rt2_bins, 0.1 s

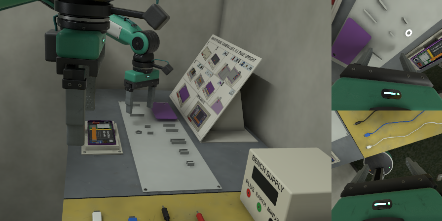R 437 -245 263, 0 0 -100, 0 -100 0, 110. L 538 379 54, 0 -1 -100, -73 -68 1, 82. Base. Camera 496 -703 451, 11 93 -35, 99 -8 10

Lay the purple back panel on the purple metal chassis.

0 128 128 128 128 128 128 0 140 142 128 128 129 105 61 128 128 128
